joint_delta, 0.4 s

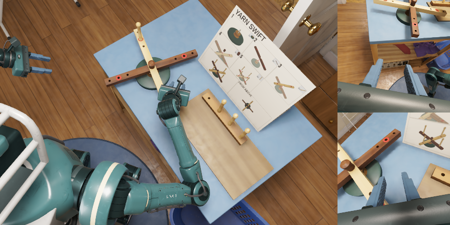R joints 19 48 -15 123 -147 78 33, 514 -298 120, 74 2 -67, 3 -100 0, 34. L joints 25 63 -17 119 -88 66 -26, 447 218 157, 37 -65 -67, -87 -49 -1, 45. Torso joints 308. Base. Camera 68 -382 1074, 32 9 -94, 27 -96 0

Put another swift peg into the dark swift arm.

R302588675522514447555500 L500500499500499500500500 B500500500
